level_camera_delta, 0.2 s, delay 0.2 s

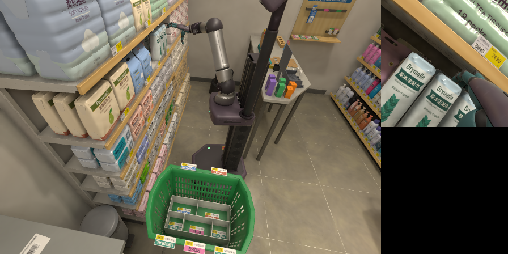R -120 479 1526, -66 74 11, -73 -67 13, 96, tips 15 -37 106, 21 130 107, 4 130 108, -13 131 104, -30 123 86. Base. Camera 1702, 1 69 72, 100 -2 0

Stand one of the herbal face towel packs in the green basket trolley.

R477500508501500505500t500500500i500500500m500500500r500500500l500502498 B500500500
